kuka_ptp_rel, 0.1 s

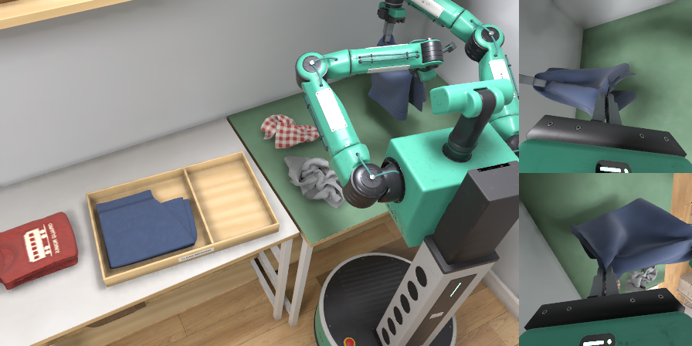R joints 113 12 -99 46 -59 110 -58, 705 -108 1130, -23 8 -97, -97 -11 22, 3. L joints 109 9 -77 110 77 -87 13, 492 -128 1126, 53 -30 -80, -84 -9 -53, 4. Torso joints 544. Base. Camera -658 791 2166, 62 -19 -76, -26 -96 3

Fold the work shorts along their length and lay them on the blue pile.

R: PTP_REL {A1 -0.03, A2 -0.02, A3 -0.01, A4 -0.09, A5 -0.01, A6 0.01, A7 -0.06}
R: GRIP(1.2)
L: PTP_REL {A1 -0.02, A2 -0.02, A3 -0.02, A4 -0.05, A5 -0.01, A6 0.02, A7 -0.04}
L: GRIP(1.5)
SET_base({forward -23.5, left 14.0, turn_left 0.28})
